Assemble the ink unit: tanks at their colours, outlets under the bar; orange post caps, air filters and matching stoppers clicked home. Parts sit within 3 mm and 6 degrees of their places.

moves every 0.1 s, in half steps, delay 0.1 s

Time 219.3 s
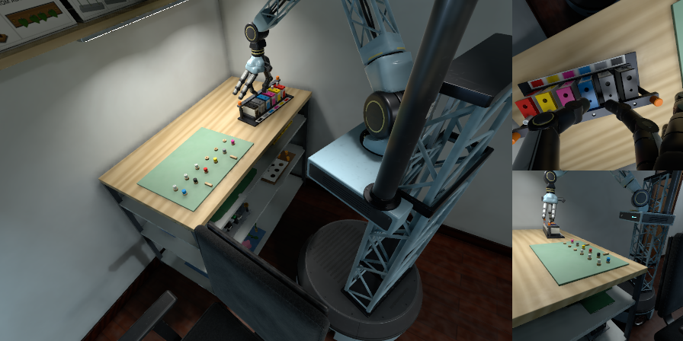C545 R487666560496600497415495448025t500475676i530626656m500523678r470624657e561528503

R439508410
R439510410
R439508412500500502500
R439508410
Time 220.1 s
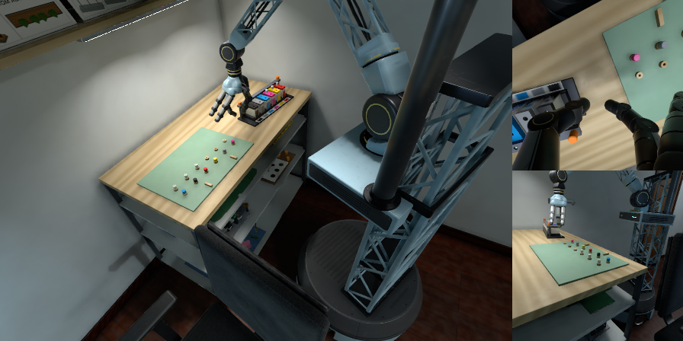C545 R461669522496600497414495448025t500475676i530624657m500523678r470625657e544524490

R439508412
R439508412
R441508410
R441508410500500502500
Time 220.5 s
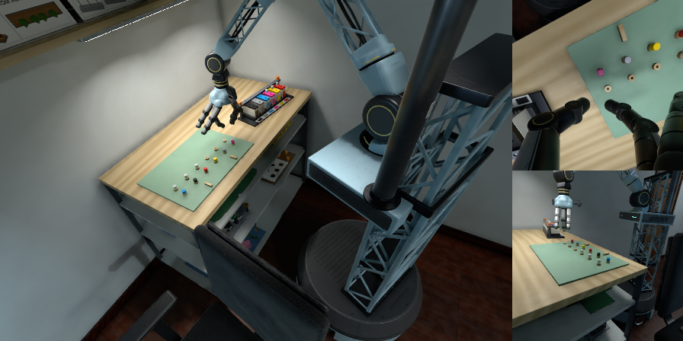C545 R448671504496600497415495448025t500475676i530624657m500523678r470625657e533524483

R439510410
R439510412
R439508410
R441508410
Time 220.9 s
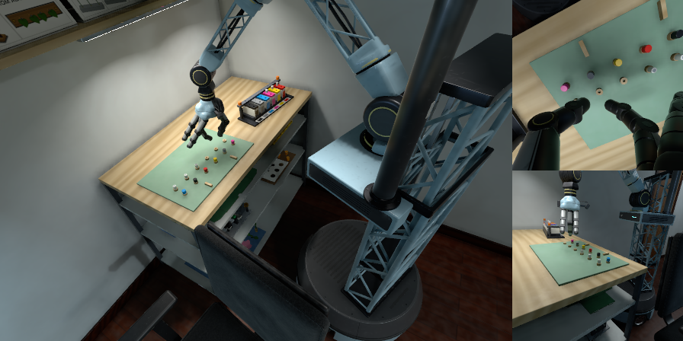C545 R436673485495600497414494449025t500475676i530624657m500523678r470625657e523525476

R441510410
R444514417
R454522431
R464524449
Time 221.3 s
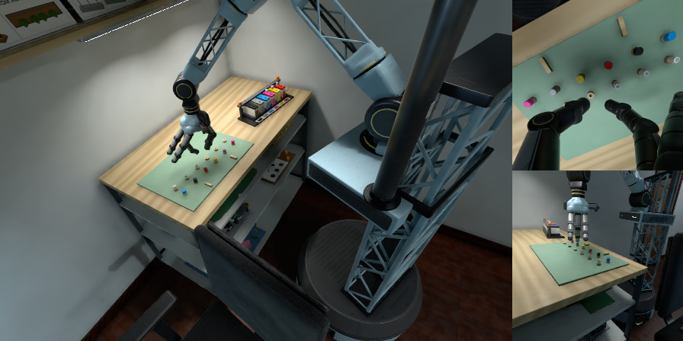C545 R423676466496600497414494448025t500475676i530624657m500523678r470625657e512529467

R477526467
R487522481
R495516493
R500510498
